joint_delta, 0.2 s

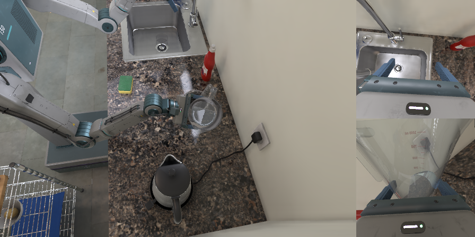R joints 31 14 93 0 -50 -136, 805 -375 180, 95 -17 -26, -28 -81 -51, 106. L joints 57 0 84 -1 -112 0, 773 236 260, 48 0 -88, 0 -100 0, 110. Torso joints 795. Camera 604 -738 889, 12 45 -89, 98 -17 5

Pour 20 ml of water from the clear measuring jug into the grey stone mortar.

R499462531583490447490 L500500501501500500500
